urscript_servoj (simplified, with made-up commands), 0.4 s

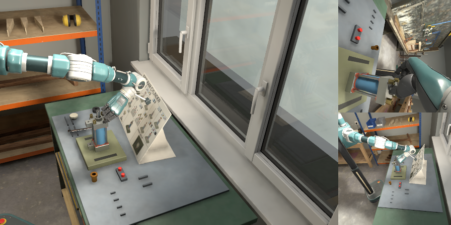R joints 76 56 -115 42 120 -114 131, 386 -467 1002, -19 64 -75, -96 -27 1, 11, tips 15 28 124, 15 65 125, 6 44 74, -10 40 66, -21 39 60. Torso joints 868. Base. Camera -699 -1203 1920, 77 30 -56, 40 -91 6
servoj([1.3289, 0.9782, -2.0140, 0.7250, 2.0870, -1.9846, 2.2784])
rq_move(226)
set_thumb([0.015, 0.028, 0.124])
set_index([0.015, 0.065, 0.125])
set_middle([0.006, 0.044, 0.074])
set_ring([-0.010, 0.040, 0.066])
set_little([-0.021, 0.039, 0.060])
set_torso([0.868])
set_base([0.000, 0.000, 0.0000])

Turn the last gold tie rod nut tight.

servoj([1.3600, 0.9324, -2.0780, 0.7380, 2.0106, -1.9786, 2.1543])
set_index([0.016, 0.064, 0.125])
set_ring([-0.010, 0.040, 0.065])
set_base([0.000, 0.000, 0.0001])
